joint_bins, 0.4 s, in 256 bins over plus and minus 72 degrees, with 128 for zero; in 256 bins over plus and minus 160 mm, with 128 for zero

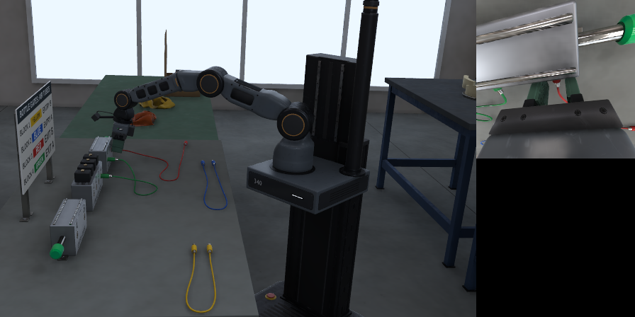R joints 61 63 49 5 58 -22, 392 -565 54, 15 -13 -98, -66 -75 -1, 30. Torso joints 508. Base. Camera 1537 1131 699, -69 -65 -32, -69 72 4

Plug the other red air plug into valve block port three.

129 122 136 128 127 128 80 128 128 128 128
